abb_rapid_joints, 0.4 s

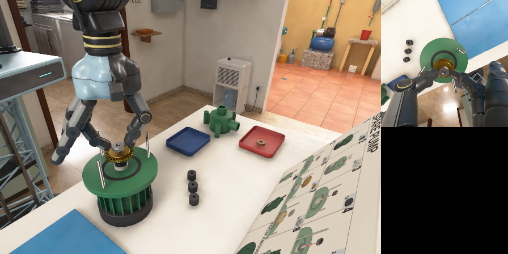R joints 11 23 3 116 -3 42 132, 619 -81 194, -1 -1 -100, -74 -67 1, 24, tips 0 -26 176, 30 108 171, 0 21 177, -30 94 176. Torso joints 565. Base. Camera 896 -412 467, -29 81 -51, 94 35 3
MoveAbsJ [10.6,22.5,3.1,116.3,-2.6,41.6,132.0], vmax, fine, tool0;
g_MoveTo 24.4;
Set_thumb [0.0,-26.4,176.2];
Set_index [30.3,107.7,170.5];
Set_middle [0.0,21.3,177.2];
Set_ring [-30.3,94.5,176.2];
Set_torso [564.6];
Set_base [0.0,0.0,0.0];

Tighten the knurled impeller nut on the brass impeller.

MoveAbsJ [19.6,23.0,13.9,116.3,-9.1,41.7,92.6], vmax, fine, tool0;
g_MoveTo 31.8;
Set_thumb [0.0,-30.2,176.2];
Set_index [30.3,114.7,165.5];
Set_middle [0.0,25.7,178.2];
Set_ring [-30.3,114.5,165.2];
Set_base [0.0,-0.1,0.0];
